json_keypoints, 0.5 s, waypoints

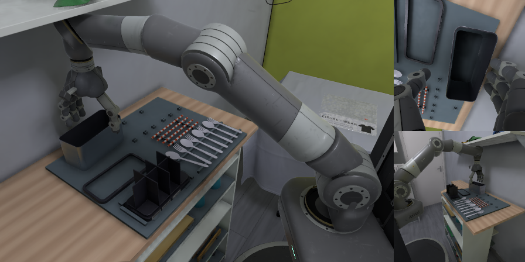R 690 -291 135, 1 0 -100, 92 -38 1, 119, tips 0 -73 176, 30 71 178, 0 70 179, -30 70 178. Base. Camera 404 475 681, -3 -80 -60, -100 2 2
{"arm": {"points": [688.3, -291.5, 254.6, 625.3, -264.4, 134.0, 753.9, -318.0, 135.3], "thumb": [0.0, -72.8, 175.6], "index": [30.3, 70.7, 178.0], "middle": [0.0, 69.9, 178.5], "ring": [-30.3, 70.3, 178.5]}, "base": [0.0, 0.0, 0.000]}

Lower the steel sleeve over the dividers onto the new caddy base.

{"arm": {"points": [705.2, -305.6, 254.9, 645.5, -272.1, 134.0, 767.5, -340.7, 135.8], "thumb": [0.0, -73.1, 175.4], "index": [30.3, 70.8, 178.5], "middle": [0.0, 70.2, 178.5], "ring": [-30.3, 70.6, 178.4]}}
